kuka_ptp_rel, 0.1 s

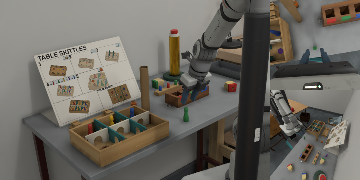R joints 4 -2 139 15 23 -28, 447 -3 99, 36 8 -93, 19 -98 0, 37. Torso joints 381. Camera -613 614 641, 87 -33 -38, -37 -93 -5

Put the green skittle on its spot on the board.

PTP_REL {A1 -0.08, A2 0.96, A3 0.35, A4 0.89, A5 -1.30, A6 -0.89}
